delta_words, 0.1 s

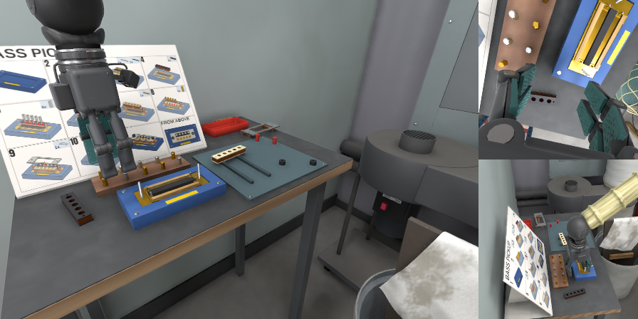R -221 186 378, 5 100 -4, 67 -6 -74, 71. Camera 274, 0 44 90, 100 -1 0

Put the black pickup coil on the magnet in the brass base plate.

R left 45 down 6 near 22 tipaway 1 ccw 3 tipleft 2 open 40
